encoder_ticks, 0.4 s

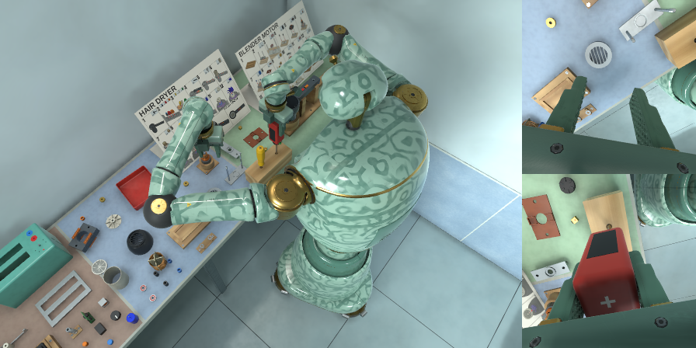R joints 107 6 -86 109 -117 112 -32, 350 39 1027, 0 -1 -100, -99 -14 0, 42. L joints 109 64 -85 123 144 -123 61, 400 280 1047, 0 0 -100, -66 -75 0, 46. Torso joints 297. Base. Camera -239 529 2029, 41 -29 -86, -63 -78 -4
3266,2120,1066,3286,712,3326,1686,42,3284,2782,1078,3451,3684,650,2748,46,297,0,0,2048

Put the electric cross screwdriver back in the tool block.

3225,2120,1030,3298,678,3289,1712,32,3284,2782,1078,3452,3684,650,2748,46,297,0,0,2048
